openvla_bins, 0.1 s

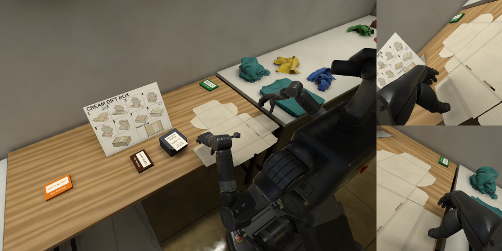R 474 -101 1271, -13 77 62, -50 -59 63, 67, tips 15 4 125, 21 86 126, 4 85 125, -12 87 122, -27 93 107. L 107 114 1103, -4 61 79, 43 72 -54, 78, tips 15 -4 125, 21 -106 124, 4 -87 125, -12 -87 122, -28 -94 107. Base. Camera 943, -4 -69 -72

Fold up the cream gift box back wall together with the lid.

129 121 131 119 121 142 134 128 132 128 128 126 128 128 125 128 128 125 128 128 124 128 130 138 120 146 130 137 176 128 124 128 128 128 128 128 131 128 128 131 128 127 132 128 128 128 128
